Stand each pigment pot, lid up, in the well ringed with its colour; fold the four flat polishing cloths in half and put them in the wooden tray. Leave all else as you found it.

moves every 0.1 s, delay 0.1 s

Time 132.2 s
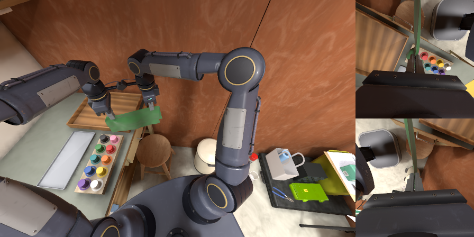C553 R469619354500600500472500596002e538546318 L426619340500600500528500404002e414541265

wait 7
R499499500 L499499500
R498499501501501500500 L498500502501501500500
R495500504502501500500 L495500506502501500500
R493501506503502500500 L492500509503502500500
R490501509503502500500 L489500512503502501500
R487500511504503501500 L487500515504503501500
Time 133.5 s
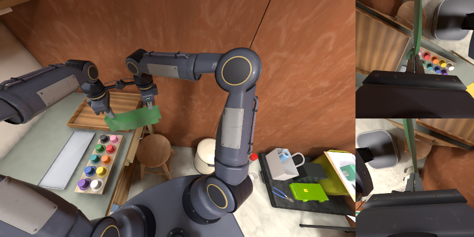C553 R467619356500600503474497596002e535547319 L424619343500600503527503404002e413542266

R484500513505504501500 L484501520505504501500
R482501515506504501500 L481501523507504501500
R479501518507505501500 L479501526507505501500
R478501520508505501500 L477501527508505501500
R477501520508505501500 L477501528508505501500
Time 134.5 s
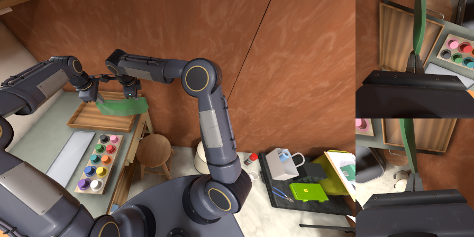C553 R445621375500597526490474596002e513556323 L402621370500597526510526404002e406553278

R477501520508505501500 L477500529508505501500
R477501521508505501500 L477500529508505501500
R478500520508505501500 L477500528508505501500
R479500520508505501500 L478500528508505501500
R478501520508505501500 L478501528508505501500
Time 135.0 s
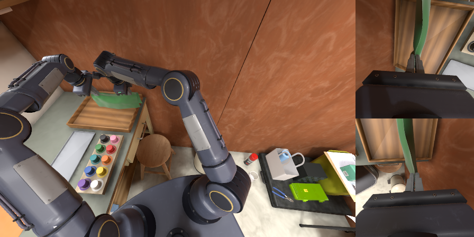C553 R433621386502592538499462592002e498565323 L389621386502592539501539408002e401564286

R479502520508505501500 L479502528508505501500
R482503521509505501500 L481503528509505501500
R484504521509504500500 L483504527509504500500
R488506520510503500500 L487506525510503500500
R491508518510502500500 L491507522510502500500
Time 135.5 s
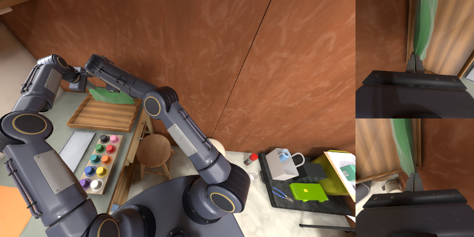C553 R424623396505587549506450587002e486578322 L380623399505586550494550414002e400575294

R495507516510502500500 L495507519509501500500
R498508515509501500500 L498507517509501500500
R501508514508501500500 L500508515508501500500
R502509512507500500500 L501508513508500500500
R502509511507500500500 L502508511508500500500
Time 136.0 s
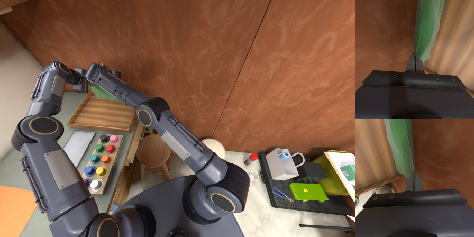C553 R420628406507577563509436576002e480589321 L377628410507577564492564424002e398585298

R503508510507500499500 L502509510507500499500
R503509510507500499500 L503508510507500499500
R503509510507500500500 L503509511507500499500
R504508510507500500500 L503507510507500500500
R503507509507500499500 L503508510507500500500
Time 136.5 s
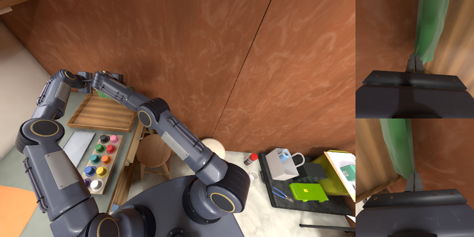C553 R421633411508569572508427568002e480589322 L377633416508568573493573432002e396589298

R503507508506500499500 L502506508506500499500
R502506507505500500500 L501505506505500499500
R503503505504500500500 L502502504504500500500
R502501503 L503502502
R502500500501500500500
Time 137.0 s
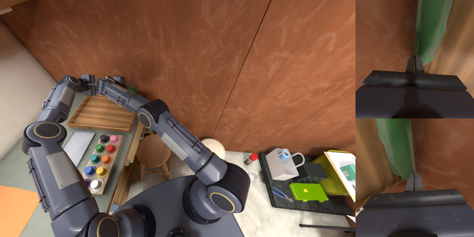C553 R421636416508562578507422562002e479592322 L377636420508562578493579439002e395593299

L501499500501500500500
hold
L501499499
hold
hold
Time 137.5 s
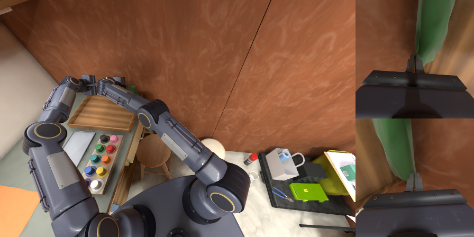C553 R421637416508562578507421561002e479592322 L377636420509561579493579439002e395593299

R503499499 L502498498
R504499499 L503497498
R504498499
hold
hold
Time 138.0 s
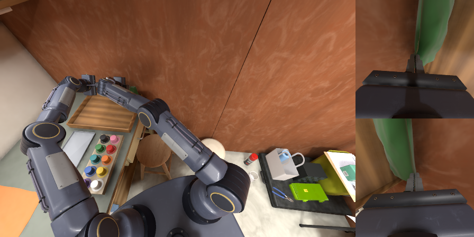C553 R422637416508562578507421561002e480591323 L378636420508561579494579439002e395592298

hold
hold
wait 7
R502501498 L502500498
R502502498 L502502497
R502504496 L501504496
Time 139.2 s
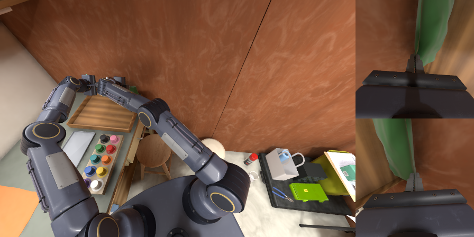C553 R422637415508562578507421561002e480591322 L378636420509561579493579439002e394592298

R501507495 L500507495499500500500
R501509492499500500500 L500509493498500500500
R501510490497500500500 L500509491497500501500
R501509489496500501500 L500508489496500501500
R501508489495500501500 L500508488496500501500
